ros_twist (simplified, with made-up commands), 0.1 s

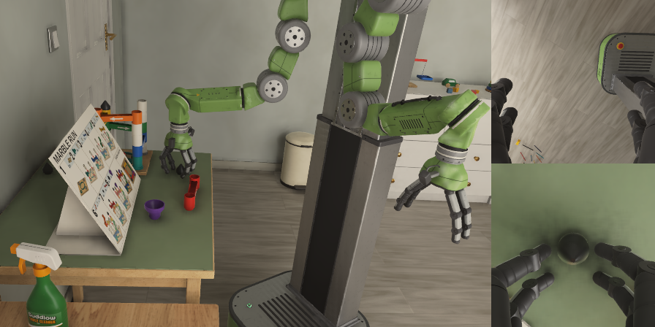R 348 -363 20, 0 0 -100, -52 86 0, 46, tips 19 -31 146, 18 31 147, -18 31 147, -18 -31 147. L 122 446 212, 0 0 -100, 0 -100 0, 126, tips 18 74 147, 18 -74 147, -18 -74 147, -18 74 147. Base. Camera 979 875 688, -55 -73 -41, -82 56 9

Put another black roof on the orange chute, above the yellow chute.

right_twist: {linear: {x: -0.001, y: 0.002, z: -0.011}, angular: {x: 0.00, y: 0.00, z: 0.00}}
right_gripper: {position: 0.045}
right_thumb: {thumb_x: 0.000, thumb_y: 0.000, thumb_z: 0.000}
right_index: {index_x: 0.000, index_y: 0.000, index_z: 0.000}
right_middle: {middle_x: 0.000, middle_y: 0.000, middle_z: 0.000}
right_ring: {ring_x: 0.000, ring_y: 0.000, ring_z: 0.000}
left_twist: {linear: {x: 0.000, y: 0.000, z: 0.000}, angular: {x: 0.00, y: 0.00, z: 0.00}}
left_gripper: {position: 0.126}
left_thumb: {thumb_x: 0.000, thumb_y: 0.000, thumb_z: 0.000}
left_index: {index_x: 0.000, index_y: 0.000, index_z: 0.000}
left_middle: {middle_x: 0.000, middle_y: 0.000, middle_z: 0.000}
left_ring: {ring_x: 0.000, ring_y: 0.000, ring_z: 0.000}
cmd_vel: {linear: {x: 0.000, y: 0.000}, angular: {z: 0.00}}
